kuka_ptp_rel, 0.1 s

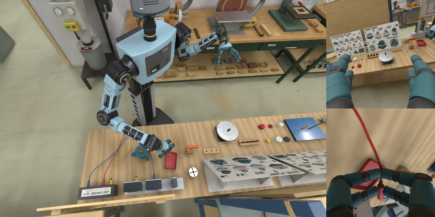R joints -4 36 -8 107 50 -75 -63, 438 -246 82, 26 34 -90, 15 91 39, 0, tips 19 -5 107, 19 6 108, -19 11 108, -19 -11 108. L joints -12 18 62 123 -82 97 -153, 361 399 361, 75 -59 -31, -66 -72 -22, 112, tips 19 66 131, 19 -66 131, -19 -66 131, -19 66 131. Torso joints 873. Base. Camera 589 -459 1051, -35 37 -86, 71 70 1

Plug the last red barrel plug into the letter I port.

R: PTP_REL {A1 4.38, A2 -1.69, A3 -1.71, A4 -4.41, A5 -2.98, A6 -3.19, A7 3.58}
L: PTP_REL {A1 -0.02, A2 -0.05, A3 -0.01, A4 -0.02, A5 -0.02, A6 0.00, A7 -0.08}
